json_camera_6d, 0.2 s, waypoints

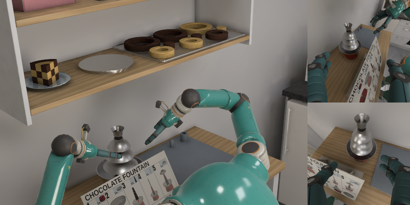R 0 128 1725, -59 61 53, 36 -39 85, 100, tips 0 -59 145, 12 58 147, -12 57 147. L -191 175 1498, 32 19 93, 93 12 -35, 126, tips 0 75 145, 12 -74 147, -12 -74 147. Base. Camera 2002, -4 -92 -40
{"right": {"position": [0.000, 0.128, 1.725], "rotation": [-0.725, -0.689, -0.007, 0.361, -0.389, 0.848], "gripper": 0.100, "thumb": [0.000, -0.059, 0.145], "index": [0.012, 0.058, 0.147], "middle": [-0.012, 0.057, 0.147]}, "left": {"position": [-0.191, 0.175, 1.498], "rotation": [0.173, -0.975, 0.141, 0.931, 0.115, -0.347], "gripper": 0.126, "thumb": [0.000, 0.075, 0.145], "index": [0.012, -0.074, 0.147], "middle": [-0.012, -0.074, 0.147]}, "base": [0.000, 0.000, 0.000]}

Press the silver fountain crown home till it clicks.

{"done": true}
